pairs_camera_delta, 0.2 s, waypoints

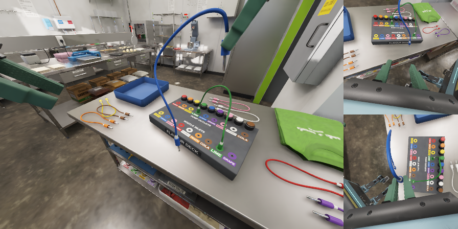R 106 -133 207, -36 62 70, 47 -53 71, 14. L -208 -36 195, 61 38 70, 47 53 -70, 46. Base. Head 0 37. Camera 1286, 0 -80 -60

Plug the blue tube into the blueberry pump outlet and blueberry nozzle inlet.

R: position x=+0 y=+0 z=+0 rotation rx=+0.0 ry=+0.0 rz=+0.0 grip=-14 | L: position x=+0 y=+0 z=+0 rotation rx=+0.0 ry=+0.0 rz=+0.0 | base forward=+0 left=+0 turn_left=+0.0 | head pan=-0.2 tilt=+0.0
